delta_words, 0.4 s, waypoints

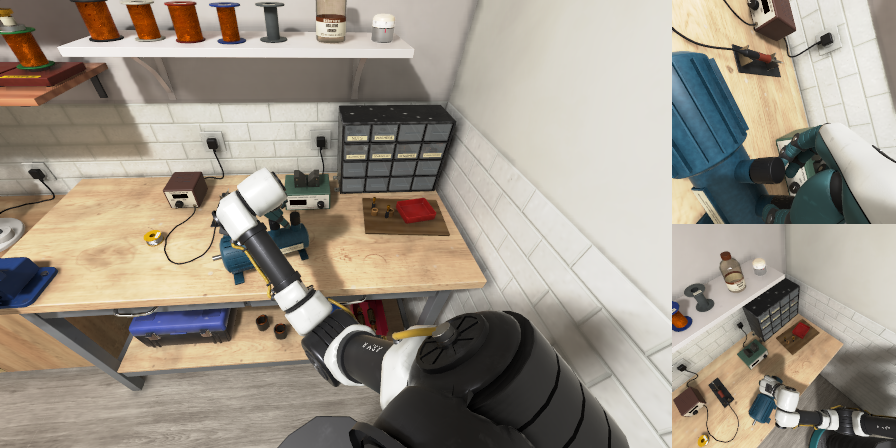R -135 500 551, 34 91 25, -59 0 81, 36, tips 15 21 124, 24 72 125, 6 72 125, -10 40 66, -22 39 60. Base. Head -46 42. Camera 1465, 1 68 73, 100 -2 0

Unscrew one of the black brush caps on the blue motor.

R left 33 near 4 tipaway 0 close 1t500500500i500500500m501500500r500500500l501500499 B500500500
